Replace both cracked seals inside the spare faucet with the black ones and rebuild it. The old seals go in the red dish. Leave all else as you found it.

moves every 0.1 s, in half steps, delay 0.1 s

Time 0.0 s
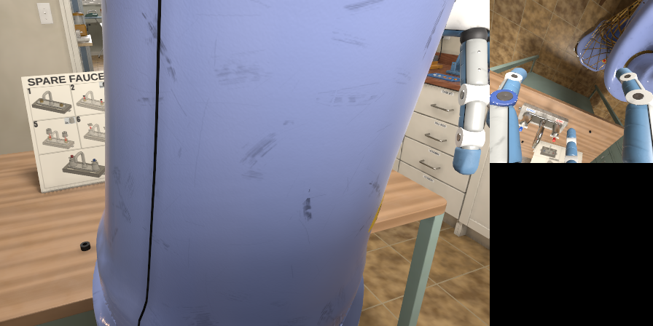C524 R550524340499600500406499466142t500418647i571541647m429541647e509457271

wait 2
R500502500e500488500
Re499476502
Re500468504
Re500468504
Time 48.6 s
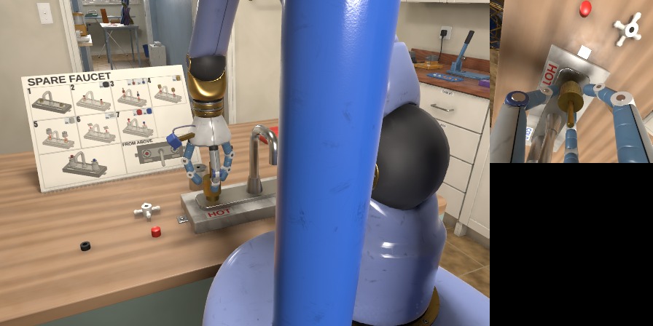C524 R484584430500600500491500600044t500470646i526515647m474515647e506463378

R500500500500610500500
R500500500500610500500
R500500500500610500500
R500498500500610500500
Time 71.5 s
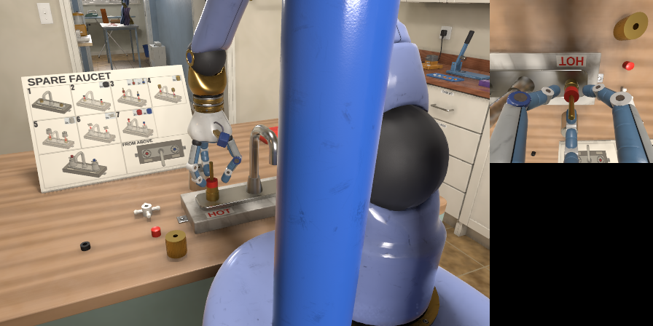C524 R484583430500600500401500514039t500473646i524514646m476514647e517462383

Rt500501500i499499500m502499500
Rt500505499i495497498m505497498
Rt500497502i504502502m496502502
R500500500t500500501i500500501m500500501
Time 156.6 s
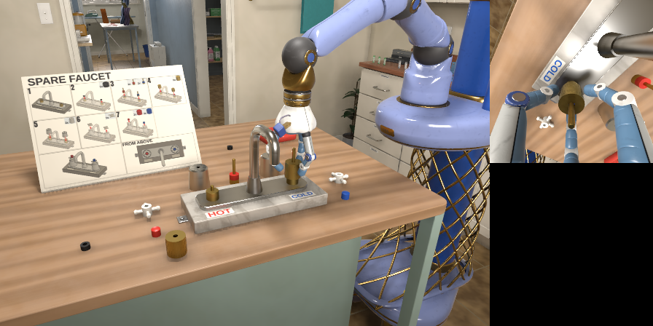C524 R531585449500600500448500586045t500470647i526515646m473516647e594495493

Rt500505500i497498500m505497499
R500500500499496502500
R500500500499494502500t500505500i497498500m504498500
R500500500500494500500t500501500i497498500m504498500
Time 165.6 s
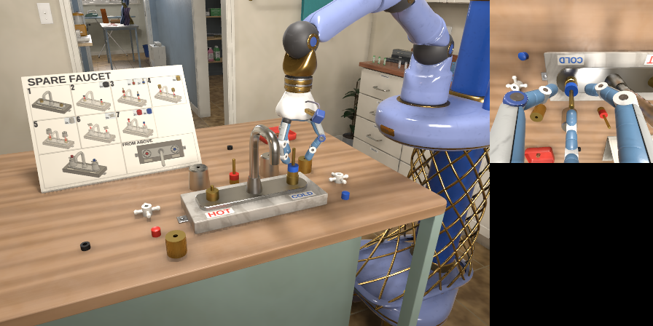C524 R531577449500600500401500514049t500468646i528516646m472516646e593491497

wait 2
R500510500t500505500i496498500m504497500
R500520500
R502528501
R501528503t500501500i499500500m501499500
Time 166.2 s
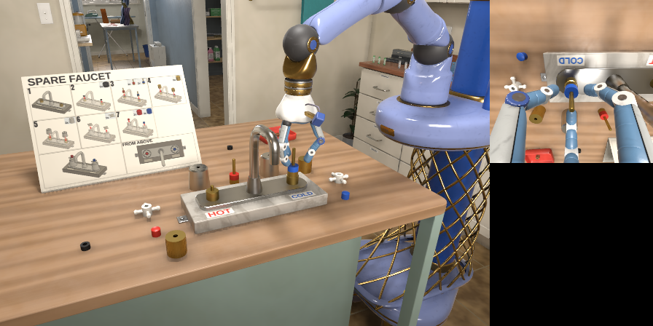C524 R531580449500600500401500514041t500472646i525514646m475514646e593492496

R501520503t500504499i495497499m506497498
R500512500t500501500i499500500m501499500
R500506500t500503499i496498499m504498499
Rt500507498i491495497m509495497
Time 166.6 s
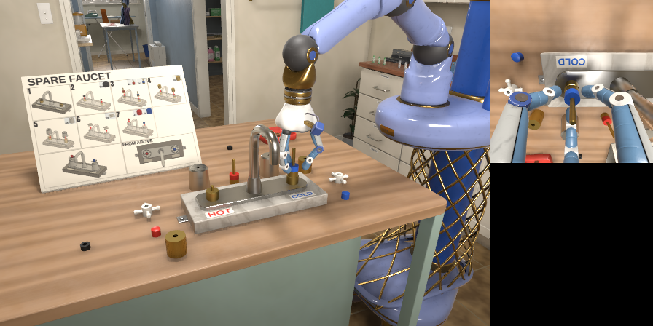C524 R531584449500600500401500514035t500474646i523513646m478512646e592494496

Rt500499501i501500501m499501501
hold
Ri505503502
Rt500502500i499500501m501499501
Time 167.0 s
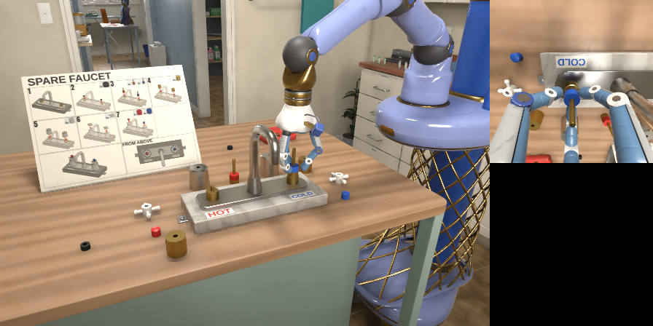C524 R531584449500600500401500514034t500474647i522512646m479512646e592494496

Rt500506500i496498500m504498500
Rm505497500
Rt500505500i495497500m505497500
Rt500505500i496498500m505497500
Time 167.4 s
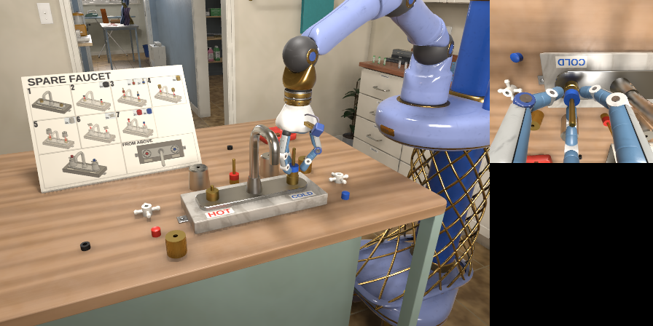C524 R531584449500600500401500514026t500479647i519511646m482511647e592494496

Rt500505500i496498500m505497500
Rt500501499i498499499m502499499
Rt500504498i494496497m506496497
Rt500507496i490494495m510494494
Rt500509496i488493494m512493494
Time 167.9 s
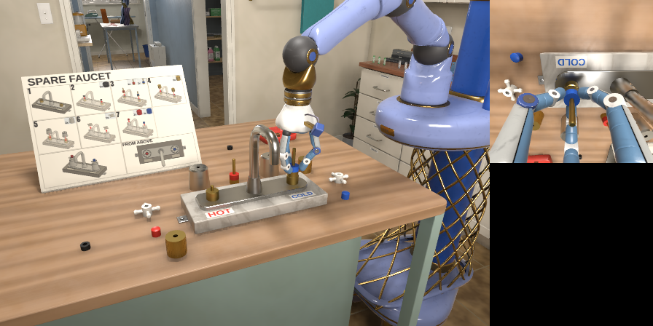C524 R531584449500600500401500514021t500482647i517509647m484509647e592494496

hold
hold
R500490500
R500480500
R500468500
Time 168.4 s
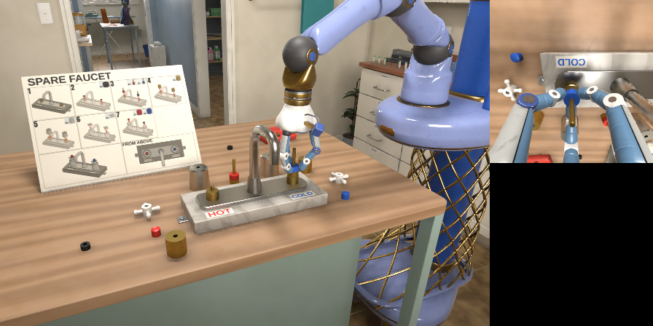C524 R531583449500600500401500514020t500482646i517509646m485509647e592493496

R504462500
R523464503501500498500
R547472505
R571486506
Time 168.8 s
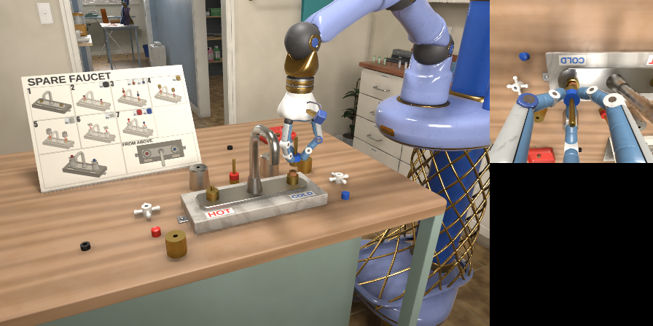C524 R534576450500600500401500514020t500482646i517509646m485509647e596486497

R591500508
R602512509
R606520509
R606530509
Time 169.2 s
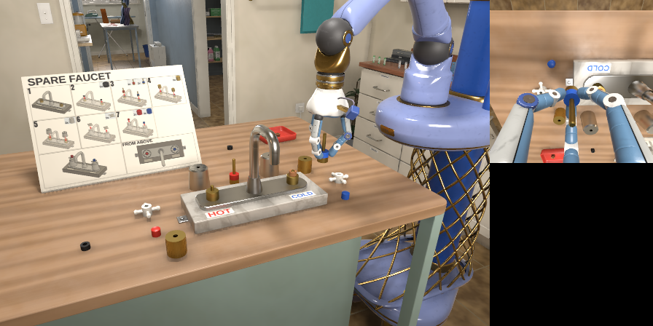C524 R554577451500600500401500514020t500482646i517509646m485509647e609474499

R602540509
R591552508
R576560506
R552562505
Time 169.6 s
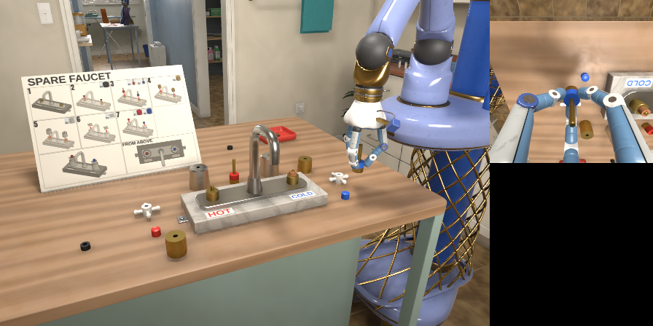C524 R575587453500600500401500514020t500482646i517509646m485509647e616470498

R530558503
R512544502498500499500
R504528500
R500514500
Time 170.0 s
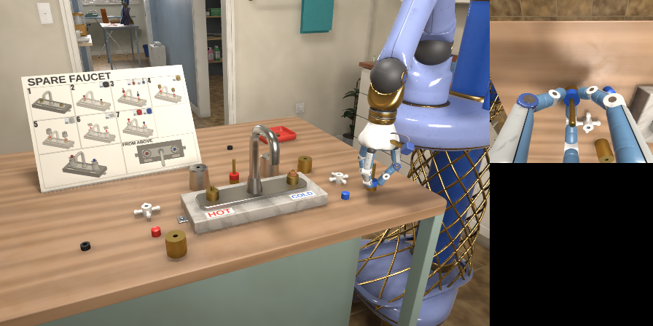C524 R580598454500600500401500514020t500482646i517509646m485509647e615474494

R500508500
hold
hold
hold
